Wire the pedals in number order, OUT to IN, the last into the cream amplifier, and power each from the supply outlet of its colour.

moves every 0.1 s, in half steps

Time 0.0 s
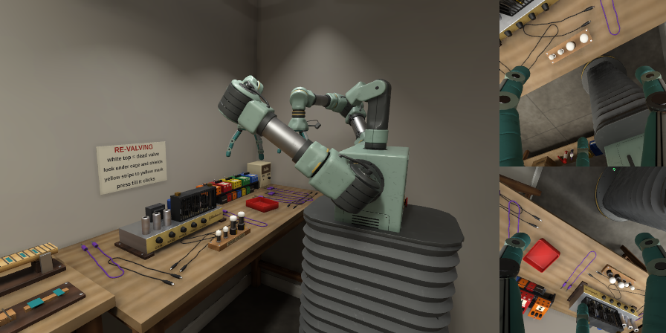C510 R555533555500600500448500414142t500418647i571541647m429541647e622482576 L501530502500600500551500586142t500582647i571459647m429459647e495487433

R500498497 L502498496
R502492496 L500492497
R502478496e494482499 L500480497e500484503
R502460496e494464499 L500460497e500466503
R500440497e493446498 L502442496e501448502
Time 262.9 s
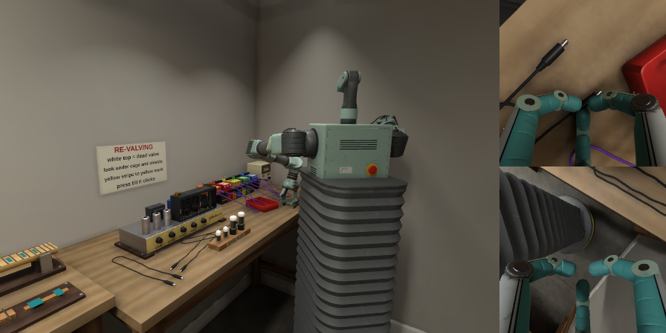C510 R616588621481594472552534578019t500482632i515509633m485509633e687503616 L552618618475594476432465435008t500516631i510495633m492496633e508537602

Lt500499500i495502496m504502496
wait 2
Lt500498500i494502496m505502496
hold
Lt500497500i493503495m507503495
hold
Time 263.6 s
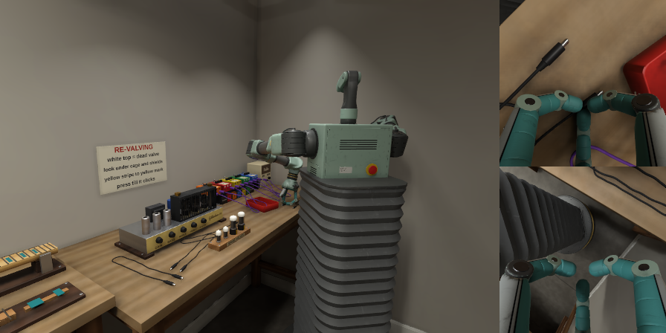C510 R616588621481594472552534578019t500482632i515509633m485509633e687503616 L552618618475594476432466435007t500515629i510496632m491497632e508537602

Lt500497500i491503494m508503494
hold
L499500496t500497500i490504493m509504493
L498494497t500497500i489504493m510504493
L498486497t500497500i489505492m511504492
L498476497i488505491m512505491
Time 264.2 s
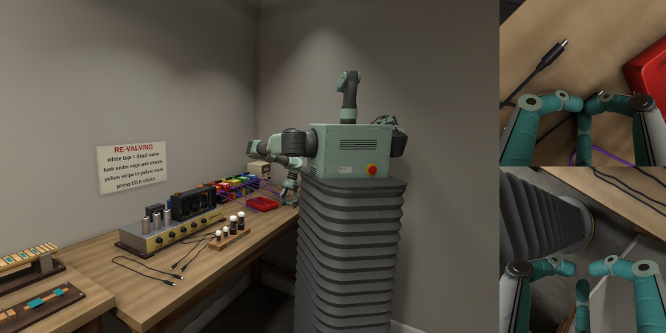C510 R616588621481594472552534578019t500482632i515509633m485509633e687503616 L552617618475594476432466435004t500511628i509497632m491497632e508537602

L500470497t500498500
L500468497t500498500i487505490m513505490
L498460497t500498500m514505489
L494446495t500498500i486505489e490468500
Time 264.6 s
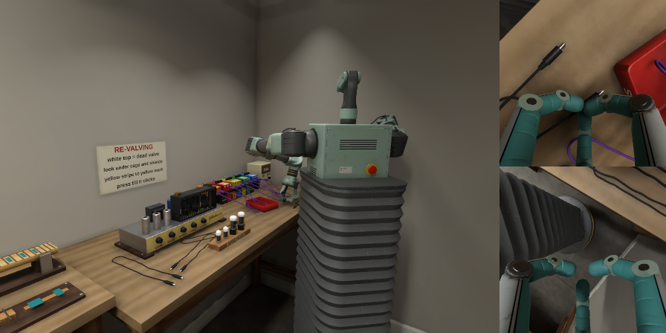C510 R616588621481594472552534578019t500482632i515509633m485509633e687503616 L552612618475594477432466435003t500510627i509498632m491498632e508533602

R492498496 L486426491t500497500i485505488m515505488e479452496
R481498494 L475410486t500497499i485506487m515506487
R458500491 L458402477
R434500489 L439408468
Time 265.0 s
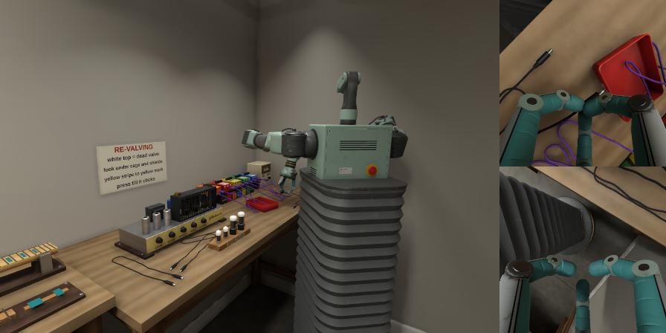C510 R612588620481594472552534578019t500482632i515509633m485509633e686503617 L547598616475594477432466435002t500509626i509498632m491498632e503523600

R406504485 L418426457t500498500i485505488
R382504483 L399448448
R366506481e376514531 L385466444e396482425
R358508481e368516527 L377478440e397496412
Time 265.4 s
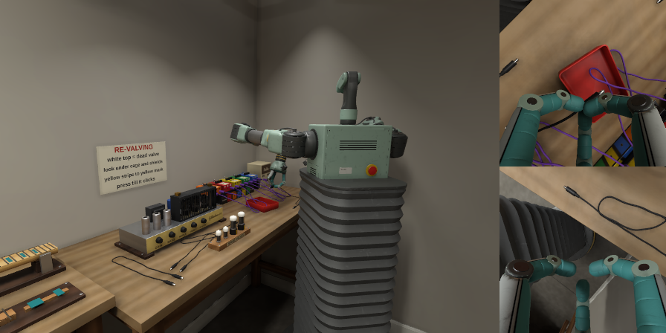C510 R594589618481594471552534578019t500482632i515509633m485509633e670505621 L531590608475594477432466435002t500509627i509498632m491498632e488515591

R364514482e372520519 L383484440
R378526481 L395488446
R401536484 L416492455
R429542488 L440492467
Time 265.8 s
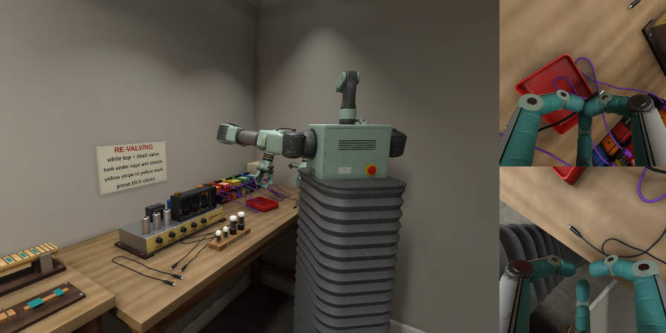C510 R574594615482594471553534578019t500482632i515509633m485509633e651509624 L514588600476594477432466435002t500509627i509498632m491498632e474515576

R457540492 L463494478
R479534496
R493522498
hold
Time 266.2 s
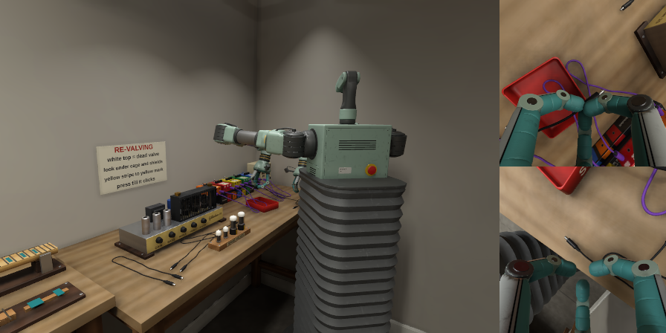C510 R570600615481594471552534578019t500482632i515509633m485509633e644514624 L511588598475594477432466435002t500509627i509498632m491498632e470515572

hold
hold
hold
hold
hold
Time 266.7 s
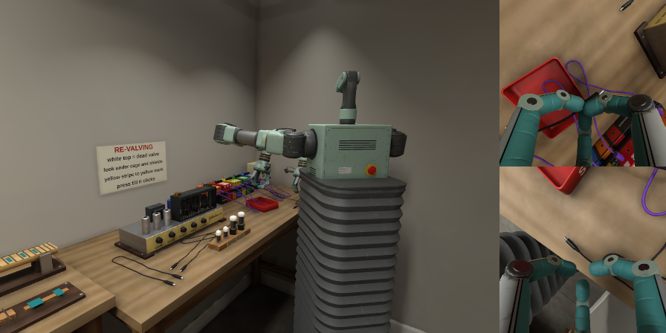C510 R569600615481594472552534578019t500482632i515509633m485509633e644514624 L510588598475594476432466435002t500509627i509498632m491498632e470515572

R504498499 L504496499
hold
hold
hold
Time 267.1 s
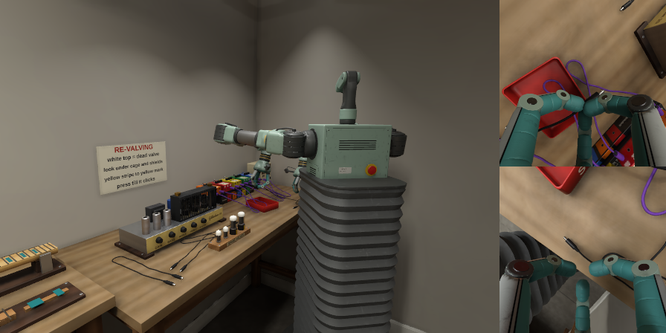C510 R570600615481594472552534578019t500482632i515509633m485509633e644514624 L511588598475594476432466435002t500509627i509498632m491498632e470515572

R503496498
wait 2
R498508487500506500500
R492522476500512500500
R486544458500522500500
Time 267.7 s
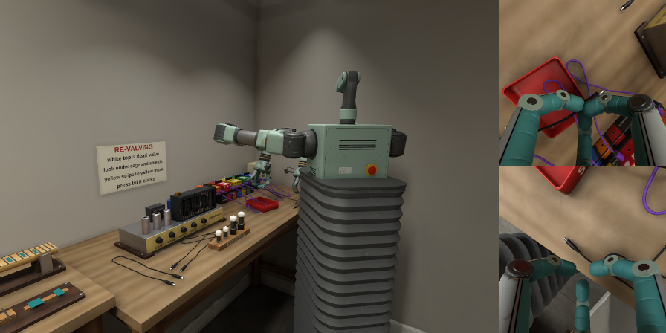C510 R569601614480594472555534577019t500482632i515509633m485509633e644515624 L511588598475594476432466435002t500509627i509498632m491498632e470515572

R480560447500528500500
R480568450500526500500
R486566461500520500500
R493556478501512502500
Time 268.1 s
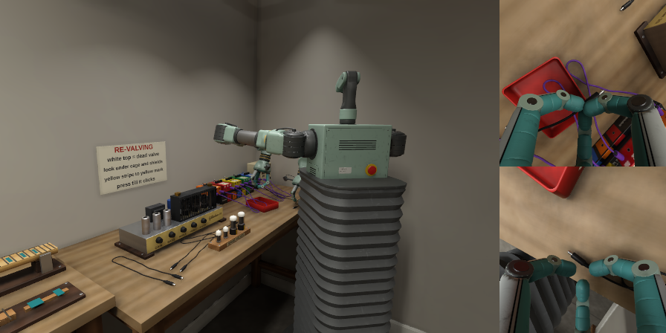C510 R566612607477594475565534568019t500482632i515509633m485509633e640521624 L511588598475594476432466435002t500509627i509498632m491498632e470515572

R499544488
R501530494
R502518496
hold
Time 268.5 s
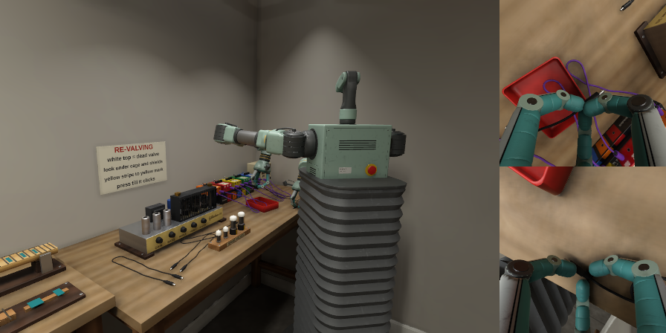C510 R565617606476594476566534567019t500482632i515509633m485509632e640525624 L511588598475594476432466435002t500509627i509498632m491498632e470515572

hold
R503506498t500504501i496498500m504498500
hold
Ri496498500
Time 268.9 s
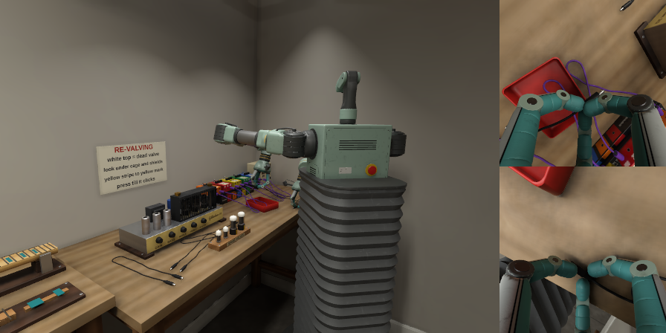C510 R565617605475594476566534567014t500484631i513507633m487507632e639525624 L511588598475594476432466435002t500509627i509498632m491498632e470515572

Rt500503501i496498500m504498500
Ri496498500m504498500
Rt500498502i496498500m499500500
Ri496497500m499500500
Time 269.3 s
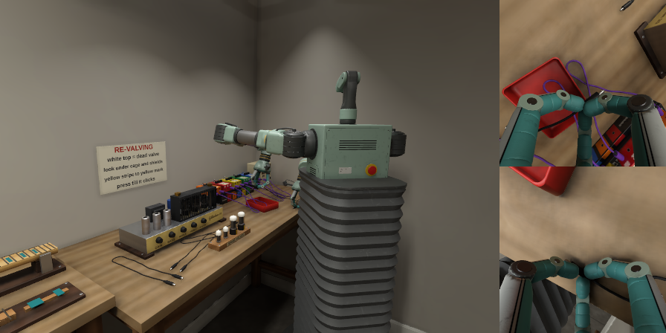C510 R565617605475594476566535567009t500485631i509505633m489506633e640525624 L511588598475594476432466435002t500509627i509498632m491498632e470515572

Rt500499501i498499499m502499499
Rt500502500i496498496m506497497
hold
hold
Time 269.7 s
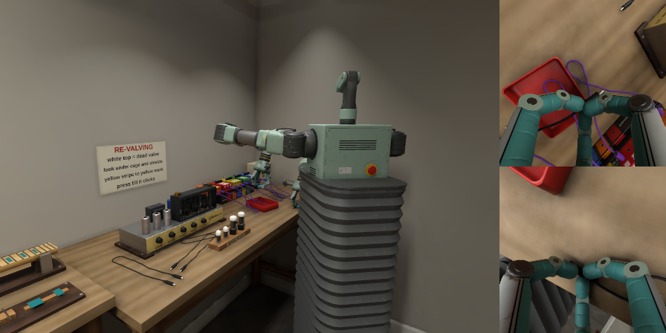C510 R565618606475594476566534567008t500485630i509504632m490505632e640525624 L511588598475594476432466435002t500509627i509498632m491498632e470515572

Rt500503500i495498496m506497496
hold
Rt500503500i493497495m507496495
hold
Rt500503500i492497494m509496494
Ri491497494 L502496499
R502498496i490497493m510496493 L501488502503504500500
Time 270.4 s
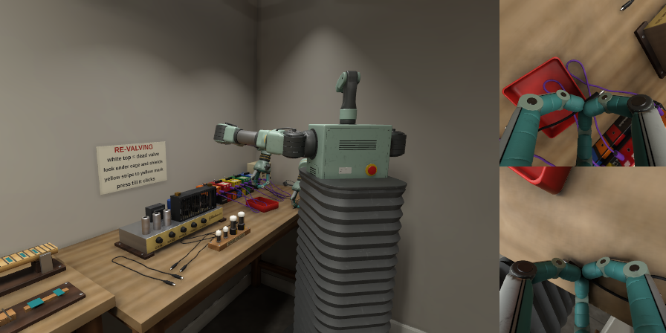C510 R565618606476594476566534567005t500488628i509503632m490504632e640526624 L511588598475594476432466435002t500509627i509498632m491498632e470515572

R502492496t500502501i490496493m511495493 L500476507504510502500
R502482496t500502500i489496492m511495492 L500456513508518504500
R503472498t500502500i488496491m512495491 L500438520510524507500
R503468498t500502500i488496491 L499418526516532511500
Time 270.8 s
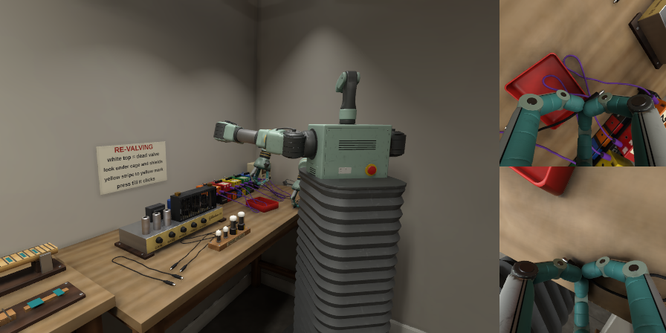C510 R565616606476594476566534567003t500490627i509502632m491503632e640524624 L510583600472594482428467439002t500509627i509498632m491498632e471511572

R503466498t500503500i487495490m513495490 L498404531517538512500
R503456500500504500500i486495489m513494489 L498394534516540515500
R501444504498510501500t500503499m514494488 L498392537516542518500
R502430509497518502500i485494488m515494488 L496400541514542519500e517452502
